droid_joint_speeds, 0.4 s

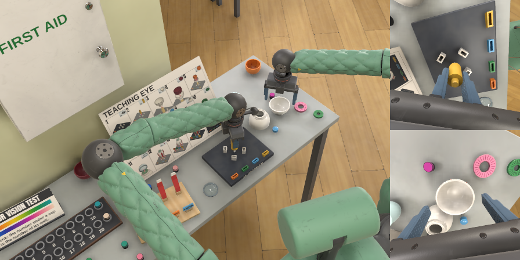R joints 119 49 -123 102 -74 77 -94, 788 -305 86, 0 0 -100, -65 -76 0, 102. L joints 112 24 -109 109 106 -75 160, 675 -45 83, 0 0 -100, -98 18 0, 25. Torso joints 486. Base. Camera -231 373 1418, 60 -18 -78, -38 -92 -8

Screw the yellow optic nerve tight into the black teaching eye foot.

[0.00, 0.00, 0.00, 0.00, 0.00, 0.00, 0.00, 0.07, -0.02, -0.01, -0.01, 0.00, -0.03, 0.02, 0.01, 0.83, 0.000, 0.000, 0.000, 0.000]
